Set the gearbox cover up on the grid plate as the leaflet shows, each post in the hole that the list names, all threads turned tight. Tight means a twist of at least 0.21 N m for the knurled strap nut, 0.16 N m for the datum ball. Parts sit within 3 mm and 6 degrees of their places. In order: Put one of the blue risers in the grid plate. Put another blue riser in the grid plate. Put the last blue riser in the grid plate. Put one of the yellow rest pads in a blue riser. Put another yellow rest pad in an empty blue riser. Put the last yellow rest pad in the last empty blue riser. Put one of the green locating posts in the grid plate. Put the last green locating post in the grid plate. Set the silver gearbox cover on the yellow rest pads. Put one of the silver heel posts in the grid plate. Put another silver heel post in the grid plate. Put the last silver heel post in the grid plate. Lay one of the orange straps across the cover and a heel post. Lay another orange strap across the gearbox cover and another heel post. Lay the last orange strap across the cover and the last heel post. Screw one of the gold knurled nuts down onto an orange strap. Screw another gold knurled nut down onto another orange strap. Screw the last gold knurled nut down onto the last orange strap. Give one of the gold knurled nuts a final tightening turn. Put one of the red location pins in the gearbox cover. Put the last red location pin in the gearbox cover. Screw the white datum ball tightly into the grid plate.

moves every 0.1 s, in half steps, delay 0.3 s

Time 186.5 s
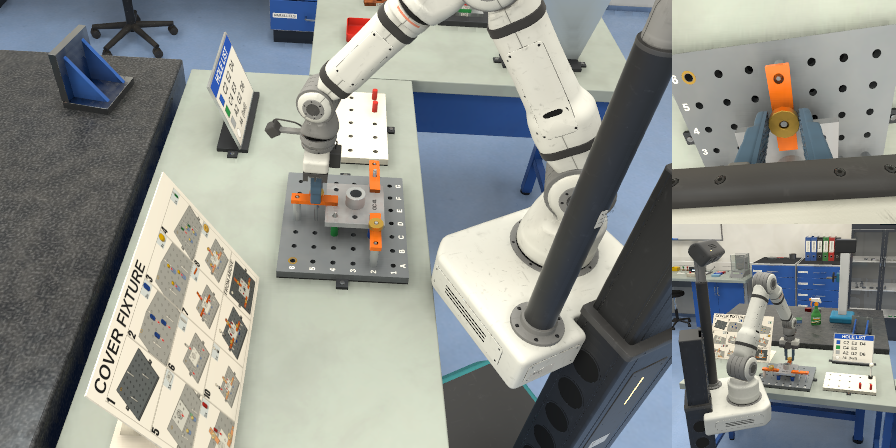C544 R498719494500600500505500600029e558592477

R501500499500388500500
R500500500500380500500
R500500500500378500500
R500500500499378499500
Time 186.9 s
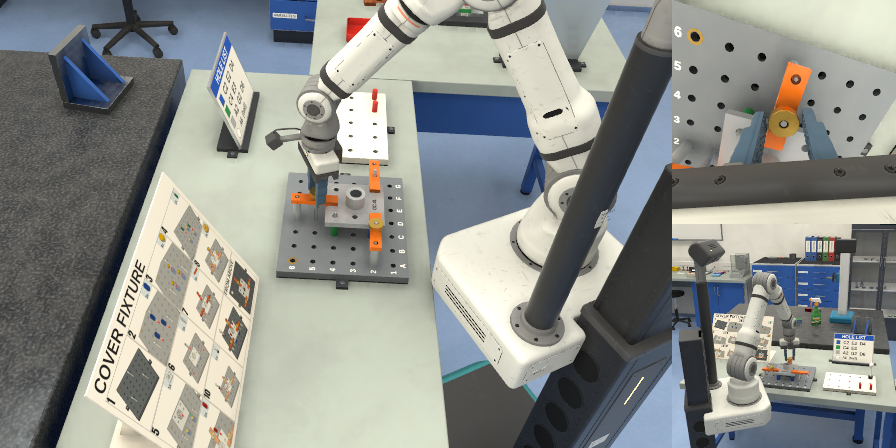C544 R498719494500600500455500590035e558592477

R500498500499378499500
R500500500500378500500
R500500500500378500500
R500500500500378500500
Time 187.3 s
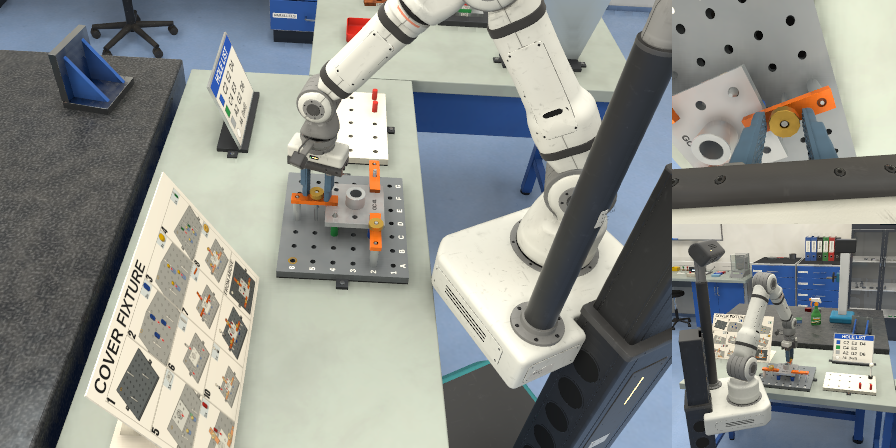C544 R498719494500600500400500510035e558592477

R500500500500378500500
R500500500500380500500
R500498500500380500500
R500498500500378500500
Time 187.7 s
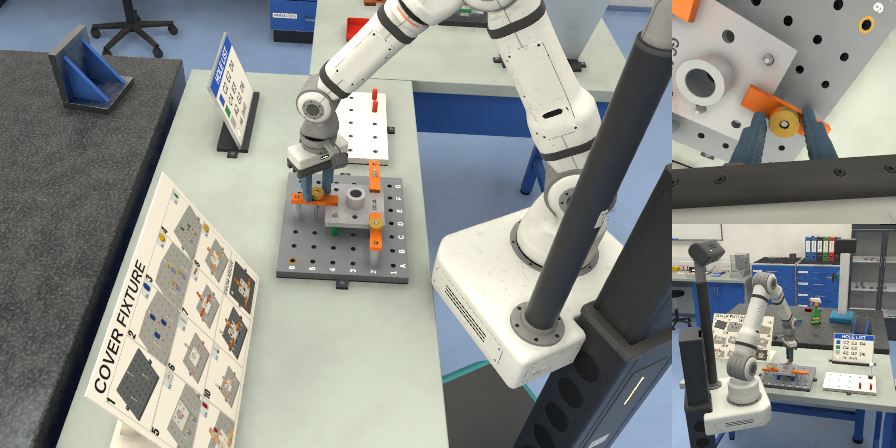C544 R498719494500600500423500436035e558592477

R500500500500378500500
R500500500500378500500
R500500500500378500500
R500500500500378500500
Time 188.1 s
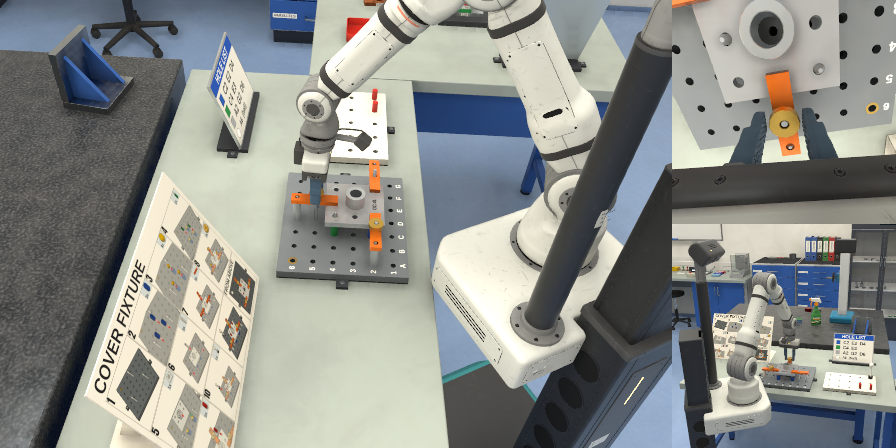C544 R498719494500600500512500401035e558592477

R500500500500378500500
R500500500500378500500
R500498500500378500500
R500498500500378500500
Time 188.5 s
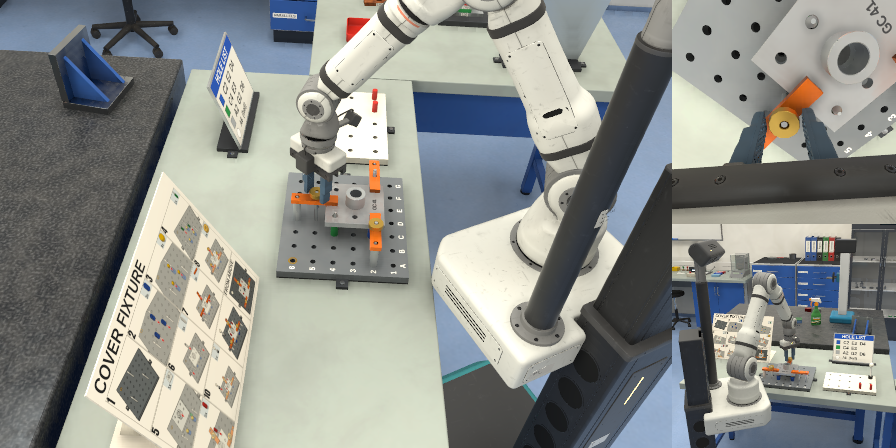C544 R498719494500600500579500439035e558592477

R500500500500382500500
R500500500500398500500
R500500500500420500484
R501500499500456500500
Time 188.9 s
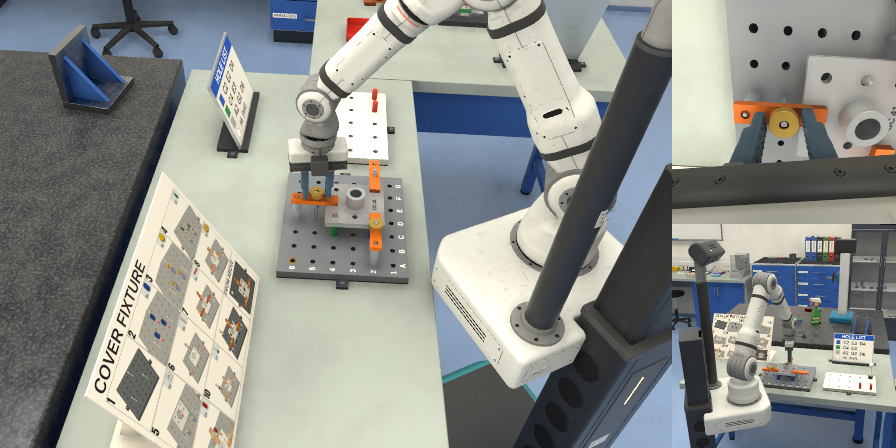C544 R498719494500600500597500523035e558592477

R501500499500492500500
R500500500500528500500
R500500500500558500500
R500500500500590500500
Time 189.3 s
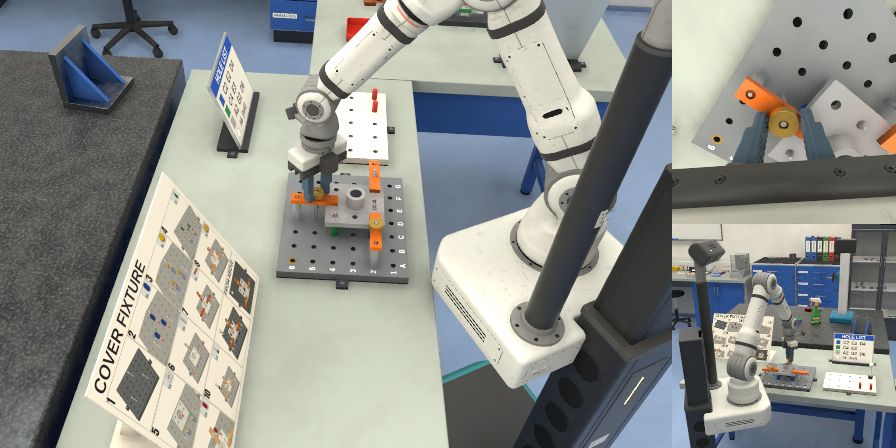C544 R498719494500600500576500565030e558592477

R500500500500610500500
R501500501500620500500
R501500501500622500500
R501500501500622500500
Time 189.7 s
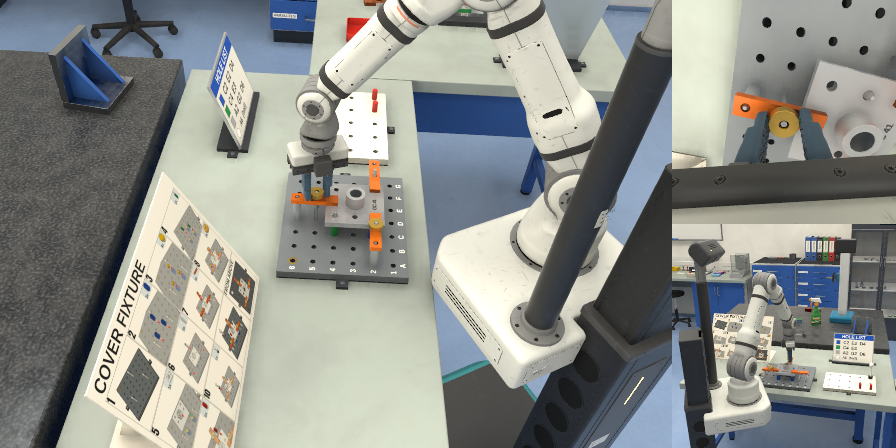C544 R498719494500600500598500521029e558592477

R501500501500622500500
R501500501500622500500
R501500501500622500500
R501500501501622499500
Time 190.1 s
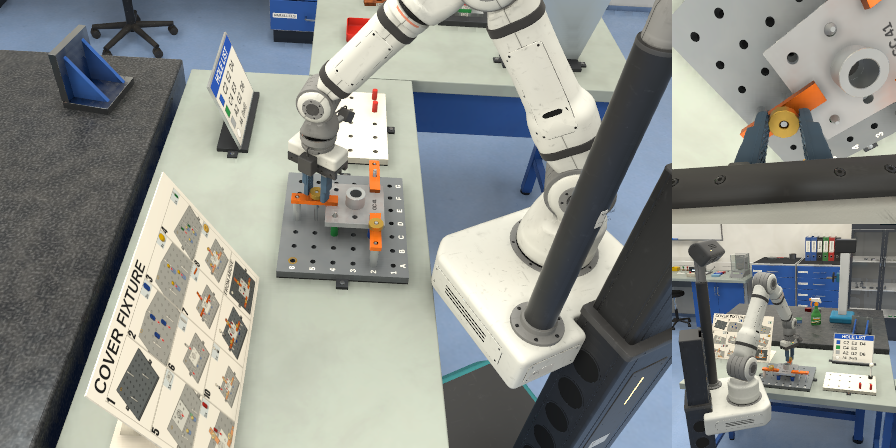C544 R498719494500600499570500428029e558592477

R501500501501622499500
R501500501500622500500
R501500501500622500500
R501500501500622500500
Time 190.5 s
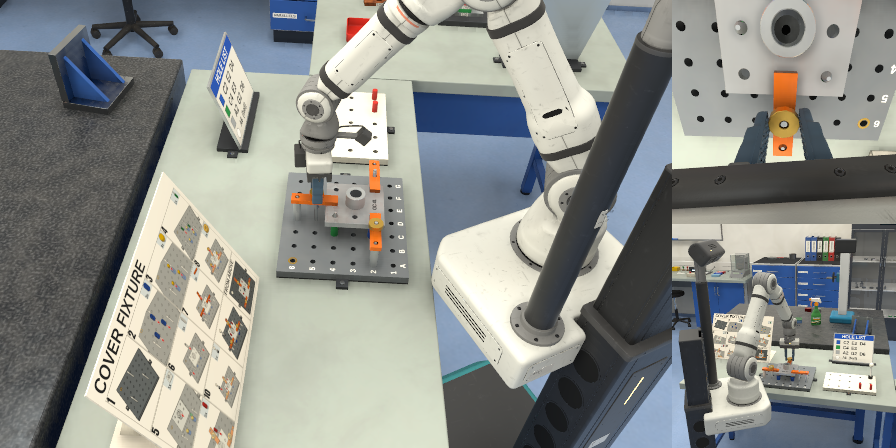C544 R498719494500600500488500401029e558592477

R501500501500622500500
R500500500500622500500
R500500500500622500500
R500500500500622500500
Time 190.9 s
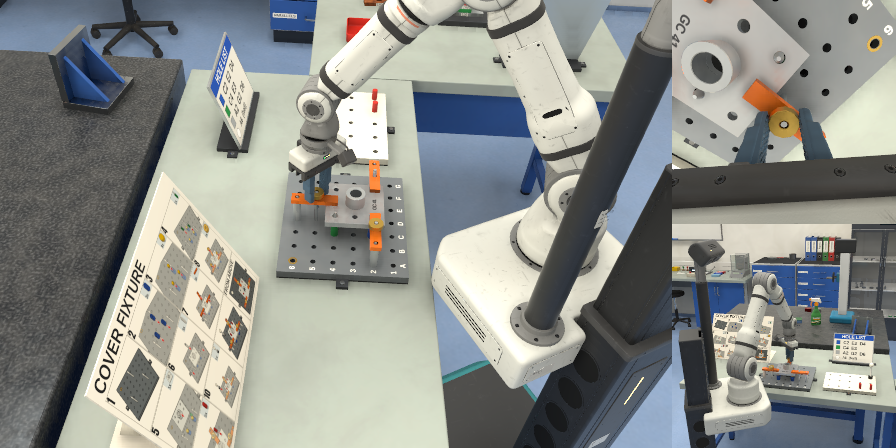C544 R498719494500600500415500448029e558592477

R500500500500622500500
R500500500500622500500
R500500500500622500500
R500500500500622500500
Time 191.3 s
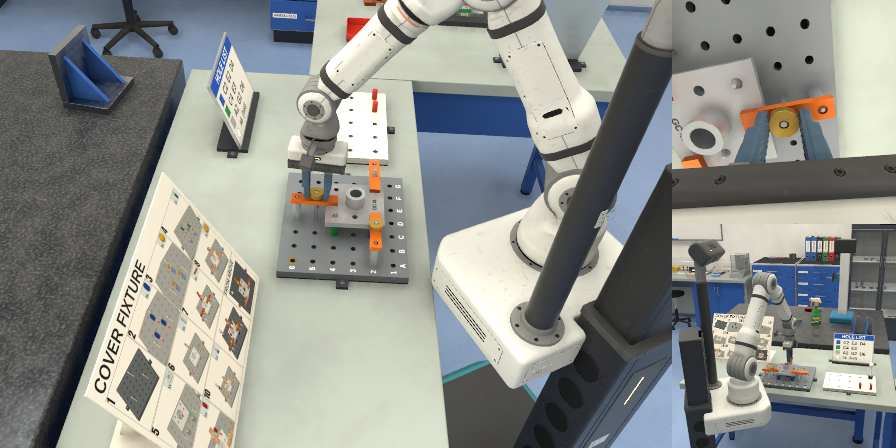C544 R498719494500600500403500524029e558592477

R500500500500618500500
R500500500500602500500
R500500500500580500500
R500500500500546500500
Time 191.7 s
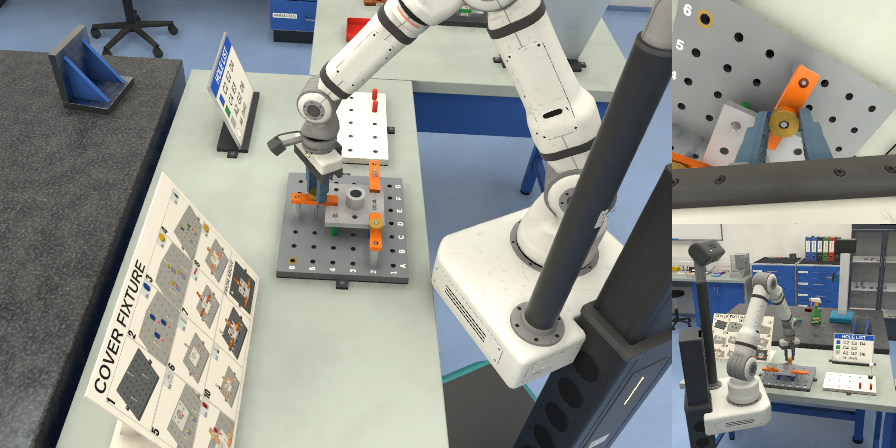C544 R498719494500600500458500591029e558592477

hold
hold
hold
R500500500500498500510
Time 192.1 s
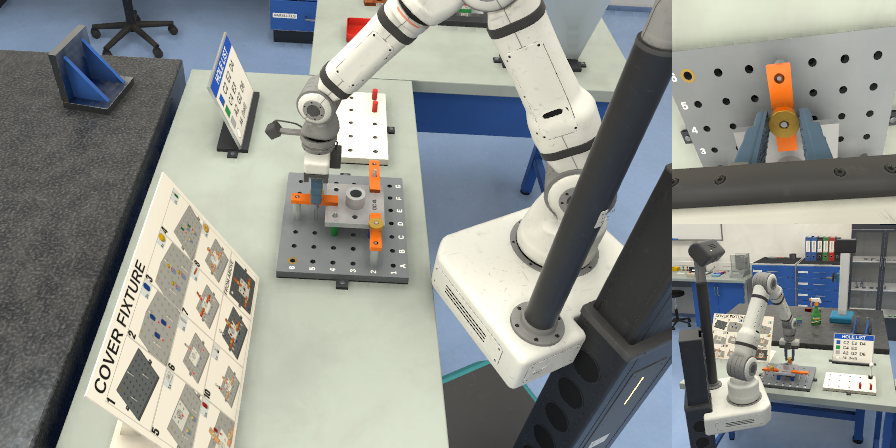C544 R498719494500600500505500600029e558592477

R500500500500492500506
R500500500500468500500
R500498500500440500500
R500498500500412500500
R500500500500390500500
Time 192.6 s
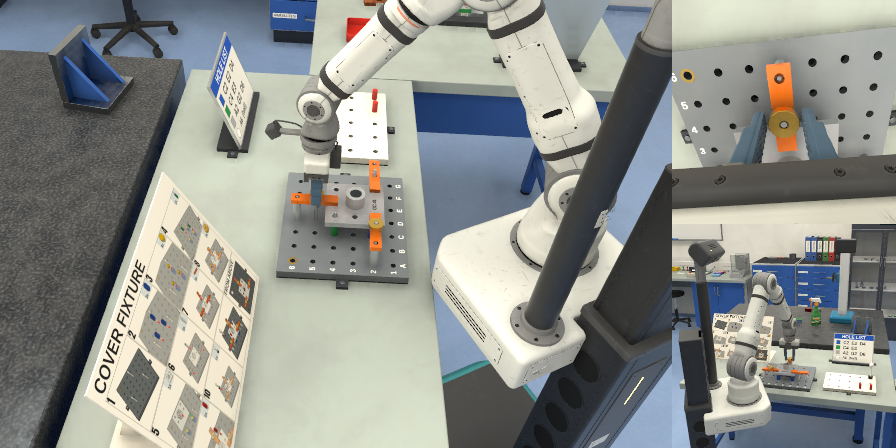C544 R498719494500600500500500600039e558592477

R500500500500380500500
R501500501499378499500
R501500501500378500500
R500500500500378500500
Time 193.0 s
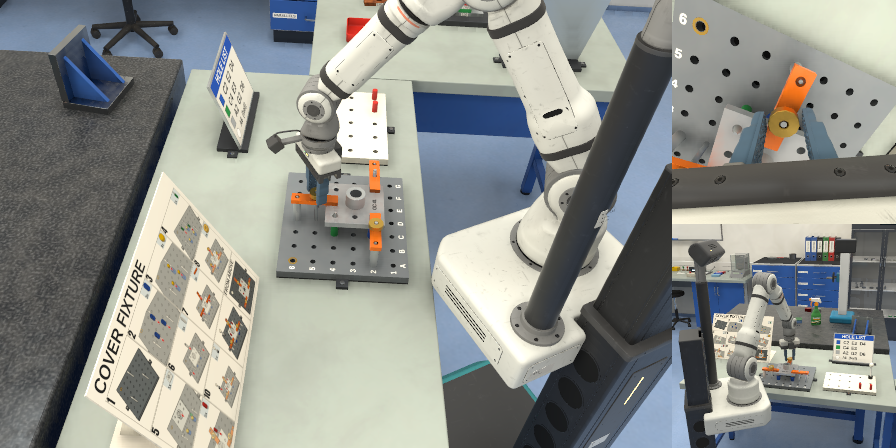C544 R498719494500600500445500584035e558592477

R501498499500378500500
R500500500500378500500
R500500500500378500500
R500500500500378500500
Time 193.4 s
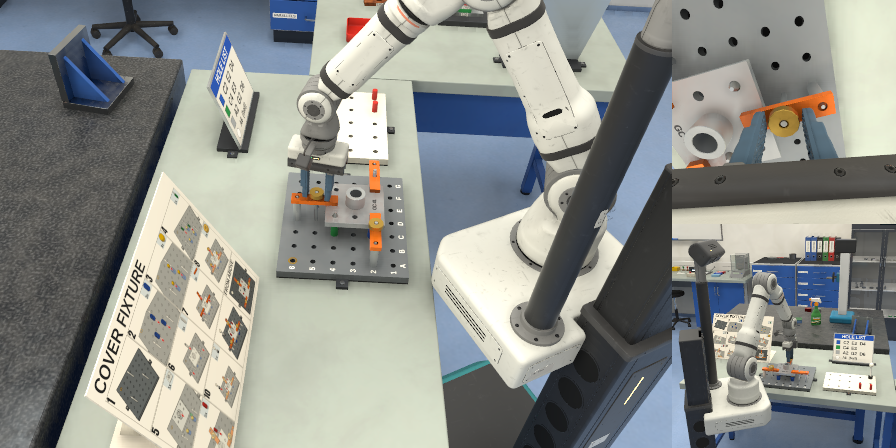C544 R498719494500600500400500509035e558592477

R500498500500378500500
R500500500500378500500
R500500500500378500500
R500500500500378500500
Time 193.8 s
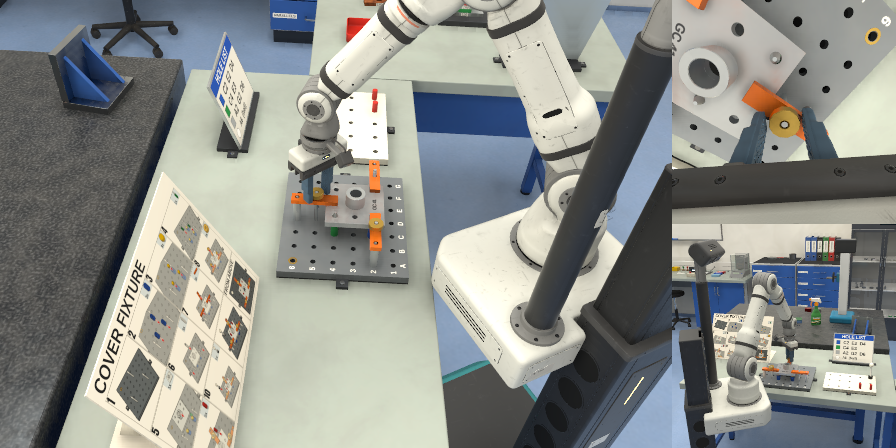C544 R498719494500600500440500420035e558592477

R500498500500380500500
R500500500500380500500
R500500500500378500500
R500500500501378501500
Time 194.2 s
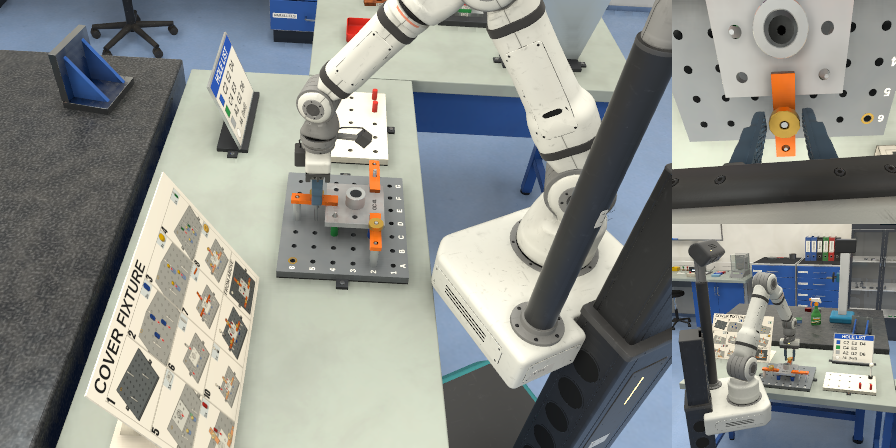C544 R498719494500600500514500401035e558592477

R500500500501378501500
R501500499500378500500
R500500500500378500500
R500500500500382500500
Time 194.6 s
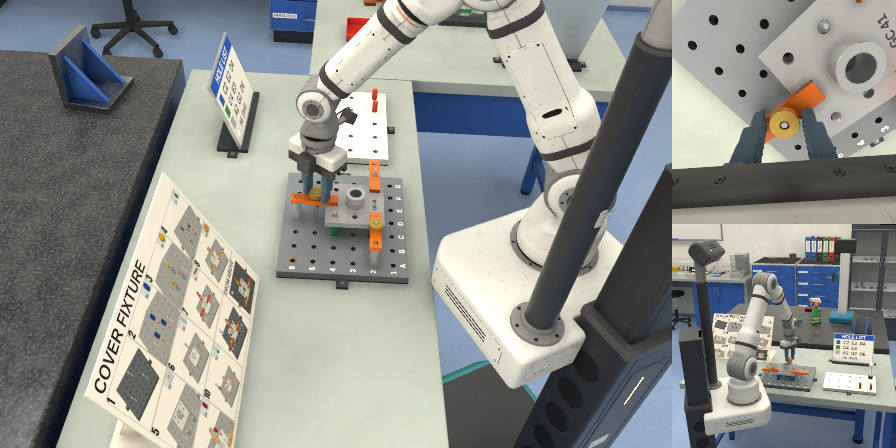C544 R498719494500600500586500449035e558592477

R500498500500398500500
R500498500500420500485
R500500500500456500500
R500500500500492500500
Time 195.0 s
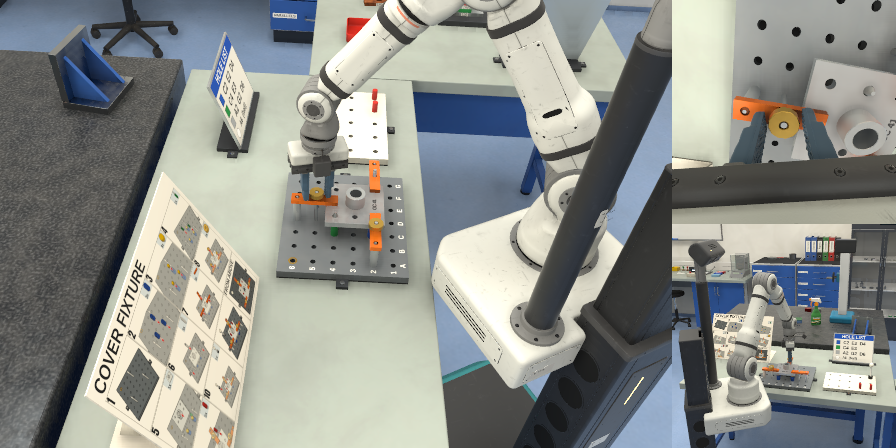C544 R498719494500600500590500543035e558592477

R500500500500528500500
R500500500500560500500
R500500500500590500500
R500500500500610500500
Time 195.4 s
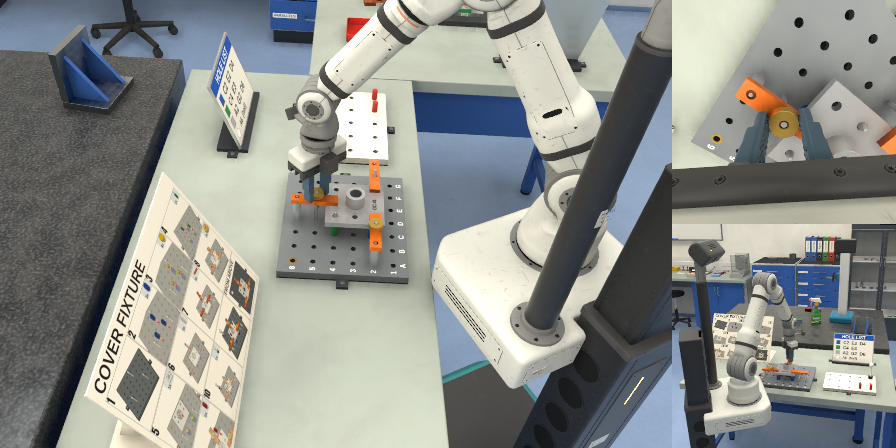C544 R498719494500600500576500565029e558592477

R500500500500620500500
R500500500500622500500
R500500500500622500500
R500500500500622500500
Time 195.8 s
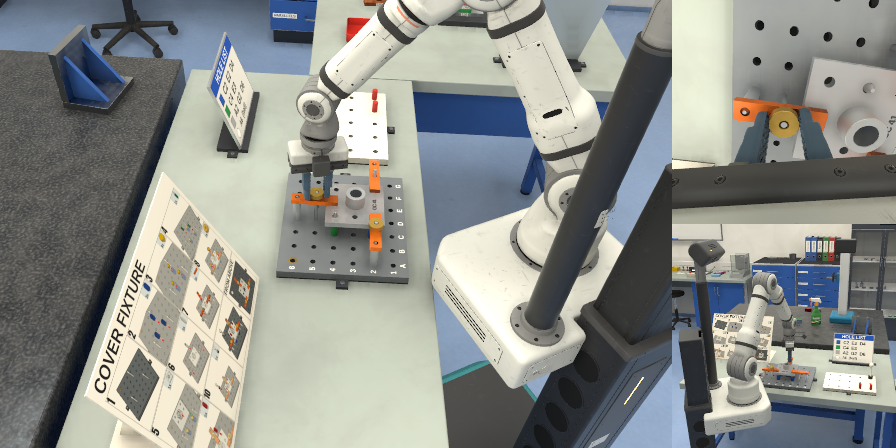C544 R498719494500600500600500499029e558592477

R500500500500622500500
R500500500500622500500
R500500500500622500500
R500500500500622500500
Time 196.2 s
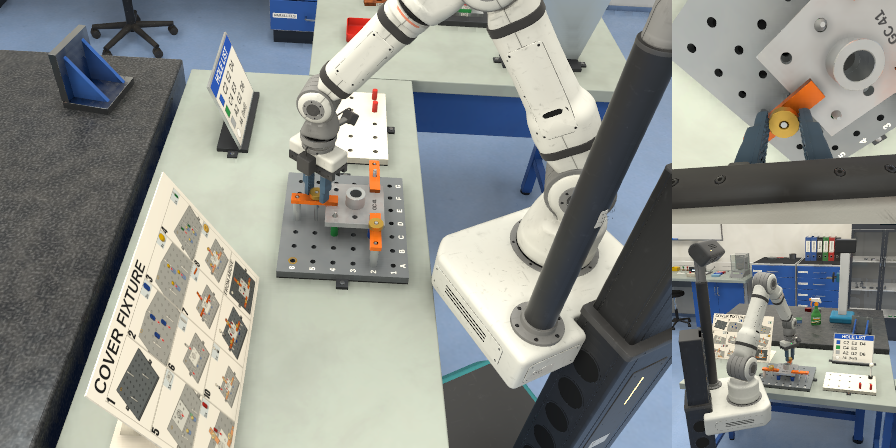C544 R498719494500600500570500429029e558592477

R500500500500622500500
R500500500500622500500
R500500500500622500500
R500500500500622500500
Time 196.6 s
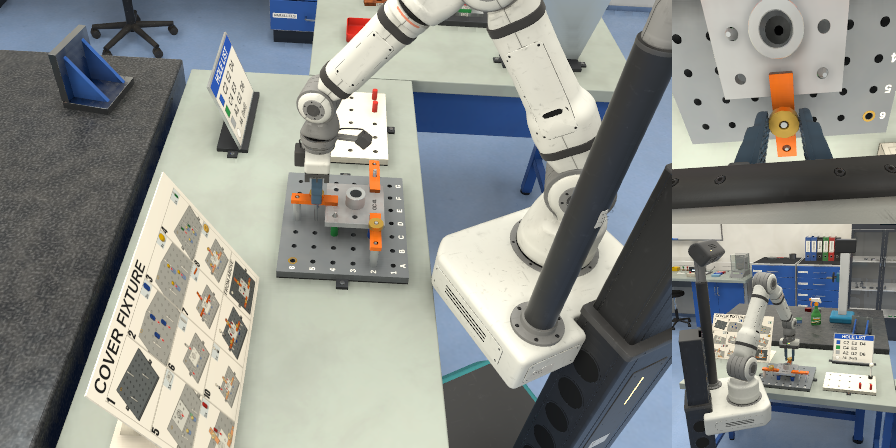C544 R498719494500600500477500403029e558592477

R500500500500622500500
R501500501500622500500
R501500501500622500500
R501500501500622500500
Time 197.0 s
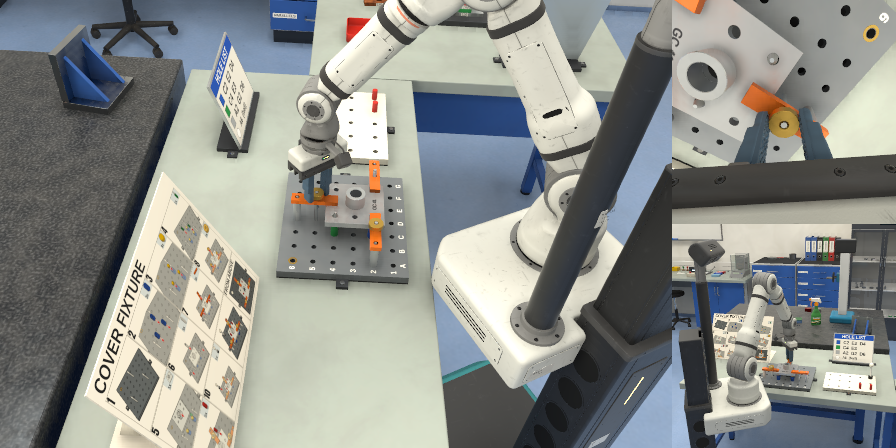C544 R498719494500600500415500448029e558592477

R501500501500622500500
R501500501500622500500
R501500501500622500500
R501500501500620500500
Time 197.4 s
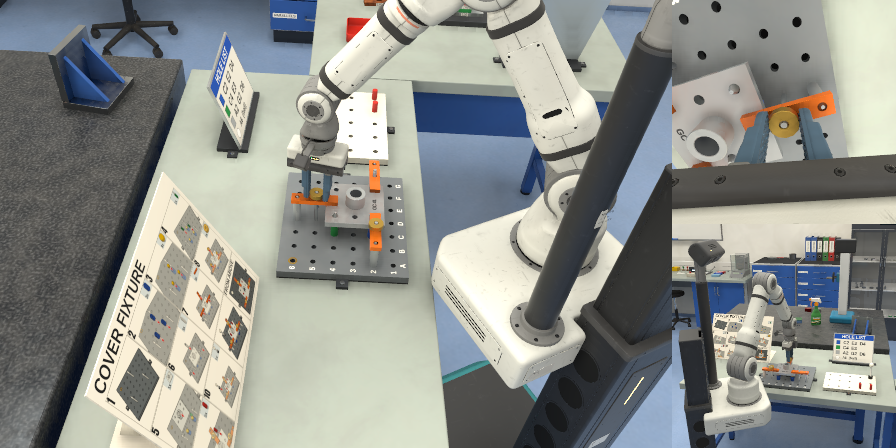C544 R498720494500600500406500534029e558592477

R501500501500604500500
R501500501500582500500
R501500501500546500500
R501500501500516500500
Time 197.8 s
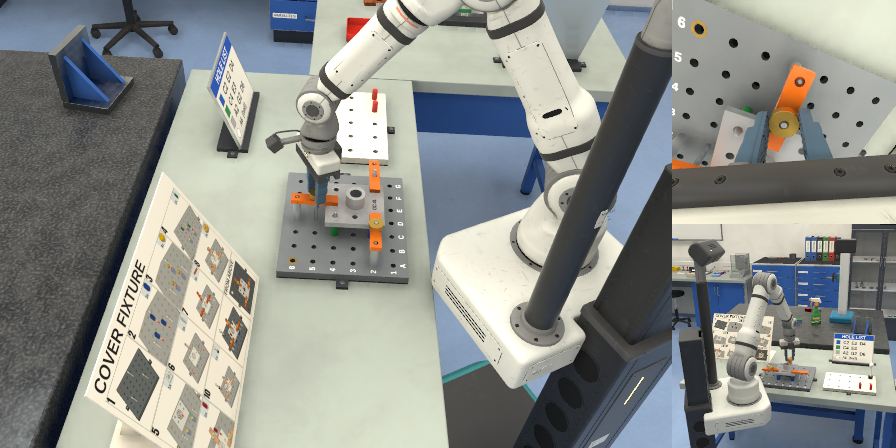C544 R498720494500600500467500595029e558592477

hold
hold
R501500501500498500510
R501500501500492500506
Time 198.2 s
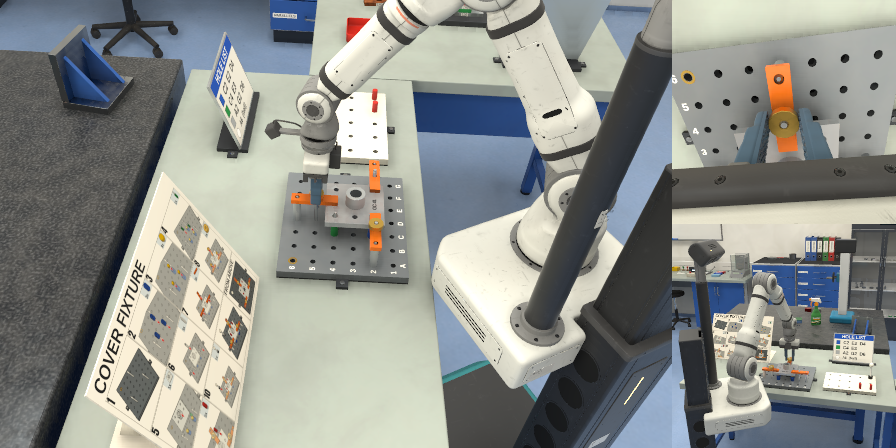C544 R498720494500600500506500600029e558592477

R501500501500470500500
R501500501500444500500
R500500500500416500500
R500500497500394500500
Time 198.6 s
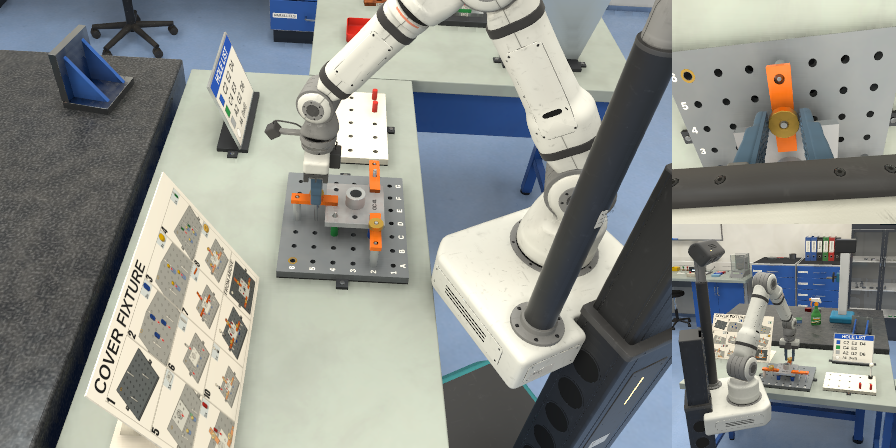C544 R498720494500600500501500600035e558592477

R501500499500386500500
R500498500500384500500
R500498500500384500500
R500500500500384500500
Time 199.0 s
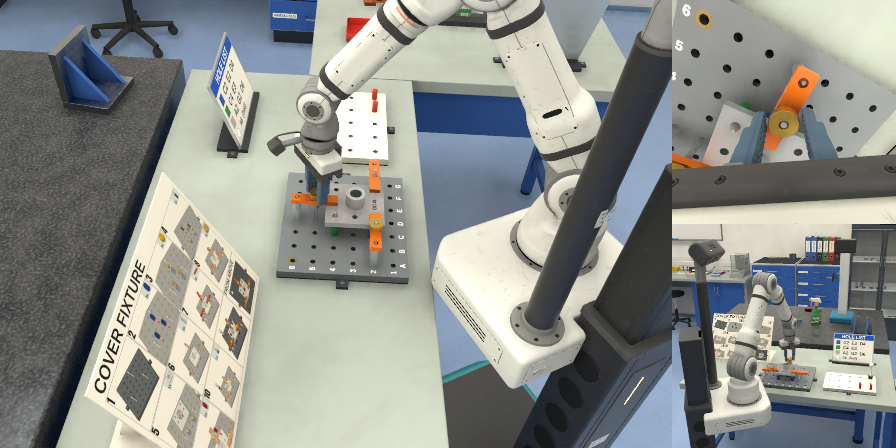C544 R498720494500600500440500580035e557592477

R500500500500384500500
R500500500500384500500
R500500500500386500500
R500500500500386500500
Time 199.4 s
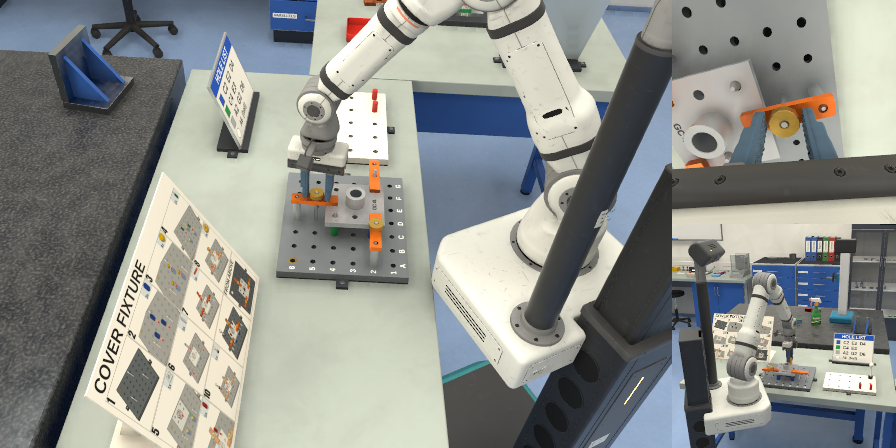C544 R498720494500600500400500507035e558592477

R500500500500384500500
R500500500500384500500
R500500500501384499500
R500500500501384499500
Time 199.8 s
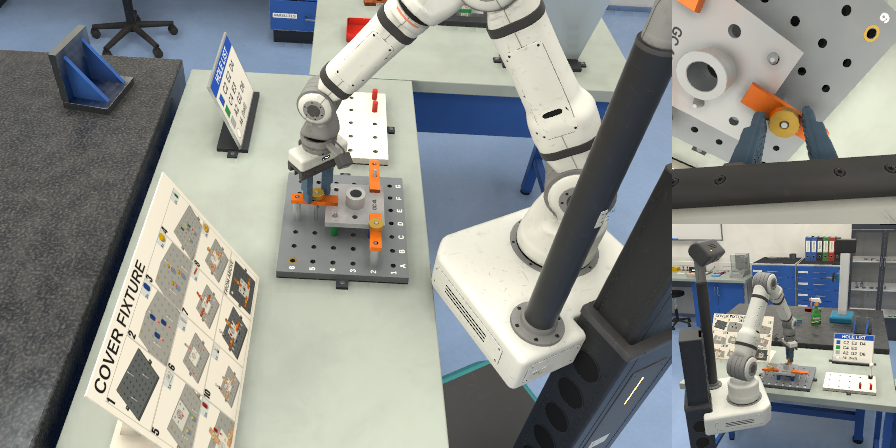C544 R498720494500600500437500423035e558592477

R500500500500384500500
R500498500500388500500
R500498500500404500500
R501500499500424500481
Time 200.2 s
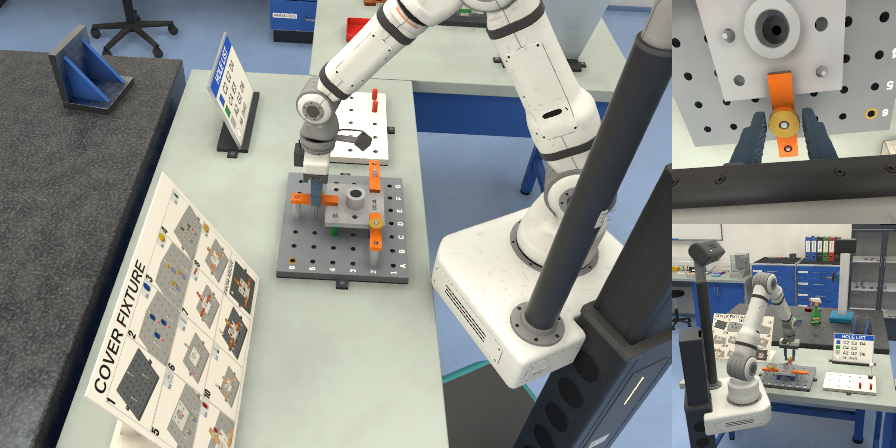C544 R498720494500600500506500400035e557592477

R500500500500460500500
R500500500500494500500
R500500500500528500500
R500500500500556500500
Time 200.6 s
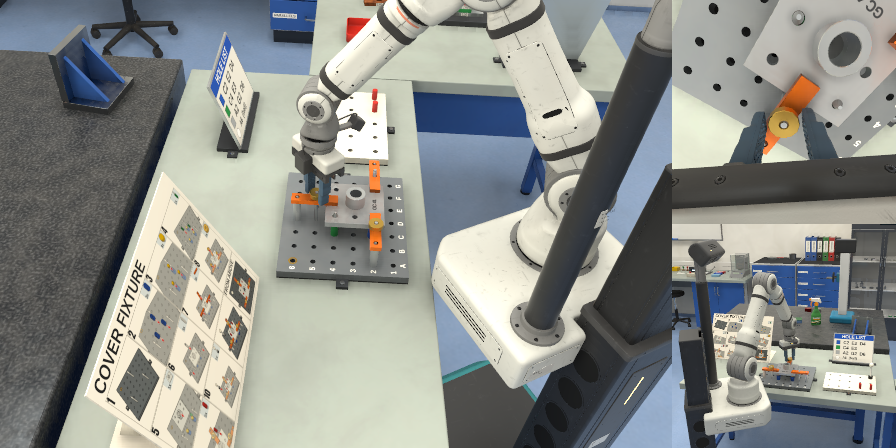C544 R498720494500600500565500424035e558592477

R500500500500588500500
R500500500500610500500
R500500500500618500500
R500500500500620500500
